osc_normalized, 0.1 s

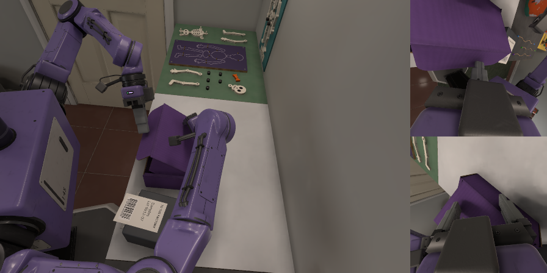R 504 80 94, -7 57 -82, 34 -76 -55, 90. L 353 94 143, 5 -62 -78, -25 -77 59, 0. Base. Camera 380 -375 669, 21 60 -77, 97 -24 8

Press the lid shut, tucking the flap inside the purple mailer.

[0.005, 0.005, -0.021, 0.000, 0.000, 0.000, -0.91, -0.001, 0.002, -0.049, 0.000, 0.000, 0.000, 1.00, 0.000, 0.000, 0.000]
